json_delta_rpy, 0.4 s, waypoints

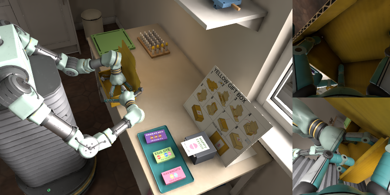R 510 -83 112, 5 100 -6, 0 -6 -100, 142, tips 0 25 111, 98 56 126, -102 57 123. L 509 -70 27, -1 -28 -96, 3 96 -28, 142, tips 0 110 127, 56 -32 146, -55 -32 146. Base. Camera 223 -961 1036, 31 60 -74, 90 -44 2

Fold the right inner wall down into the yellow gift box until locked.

{"right": {"position": {"x": -1.8, "y": 5.8, "z": -13.9}, "rotation": {"roll": 0.8, "pitch": 0.1, "yaw": 0.7}, "index": {"index_x": -1.3, "index_y": 2.8, "index_z": 0.3}, "middle": {"middle_x": 5.3, "middle_y": 0.8, "middle_z": 3.6}}, "left": {"position": {"x": -1.1, "y": -3.5, "z": -0.8}, "rotation": {"roll": -0.9, "pitch": 0.1, "yaw": -0.3}, "grip": 0.97, "thumb": {"thumb_x": 0.0, "thumb_y": 2.2, "thumb_z": -0.6}, "index": {"index_x": -6.2, "index_y": 2.7, "index_z": 3.7}, "middle": {"middle_x": 2.5, "middle_y": 2.8, "middle_z": 3.2}}, "base": {"forward": 0.0, "left": -0.1, "turn_left": 0.0}}
